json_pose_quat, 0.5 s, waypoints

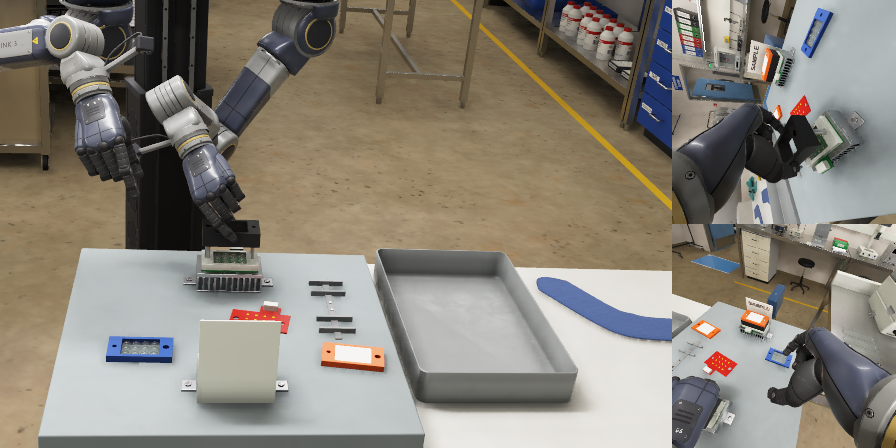R 467 -260 224, 16 40 -90, 93 -38 0, 39, tips 15 10 124, 15 84 125, 6 43 74, -10 40 66, -21 39 59. L 442 -87 109, 20 53 -83, -94 35 0, 33, tips 15 -13 124, 15 -77 125, 6 -45 63, -10 -43 56, -22 -42 51. Base. Camera 1785 -678 815, -78 46 -42, 47 88 10
{"right": {"position": [0.467, -0.260, 0.224], "rotation": [0.123, -0.810, -0.545, -0.180], "gripper": 0.039, "thumb": [0.015, 0.010, 0.124], "index": [0.015, 0.084, 0.125], "middle": [0.006, 0.043, 0.074], "ring": [-0.010, 0.040, 0.066], "little": [-0.021, 0.039, 0.059]}, "left": {"position": [0.442, -0.087, 0.109], "rotation": [0.242, -0.546, 0.784, 0.167], "gripper": 0.033, "thumb": [0.015, -0.013, 0.124], "index": [0.015, -0.077, 0.125], "middle": [0.006, -0.045, 0.063], "ring": [-0.010, -0.043, 0.056], "little": [-0.022, -0.042, 0.051]}, "base": [0.000, 0.000, 0.000]}

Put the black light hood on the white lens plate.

{"right": {"little": [-0.022, 0.039, 0.059]}, "left": {"position": [0.441, -0.087, 0.092], "gripper": 0.018, "thumb": [0.017, -0.025, 0.123], "index": [0.016, -0.065, 0.123], "little": [-0.021, -0.042, 0.051]}}
